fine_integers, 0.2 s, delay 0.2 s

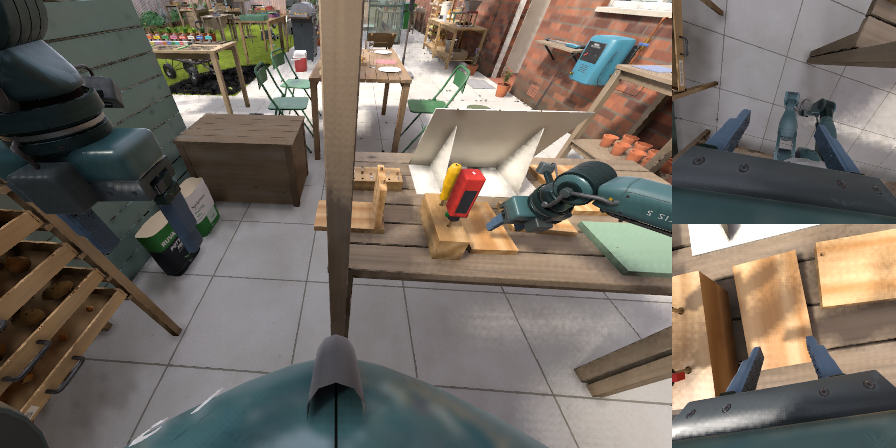R 544 -424 75, 42 -1 -91, -2 -100 0, 60. L 299 216 294, -1 -1 -100, 0 -100 1, 89. Base. Head 0 44. Camera 111 0 500, 72 0 -69, 0 -100 0
54418,-42436,7502,30569,-361,6790,5965,29867,21612,29376,31329,61,-98,8950,0,0,0,4,7683

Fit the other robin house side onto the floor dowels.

54455,-42445,7449,30580,-362,6780,5965,29934,21567,29339,31336,63,-109,8950,1434,-5709,699,-4,7684
